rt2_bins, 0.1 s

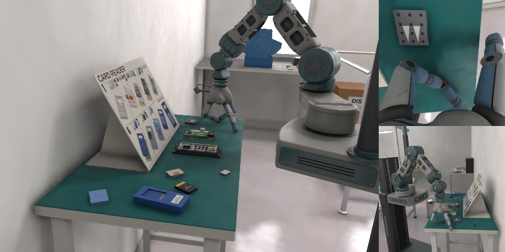R 510 -166 -3, 0 0 -100, -49 -87 1, 6, tips 0 -12 127, 120 0 142, 0 13 127, -123 0 139. Base. Camera -94 1029 429, 50 -81 -32, -84 -54 3

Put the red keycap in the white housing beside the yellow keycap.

0 127 131 135 128 128 128 248 128 128 128 128 128 128 128 128 128 128 128 128 128 128 128
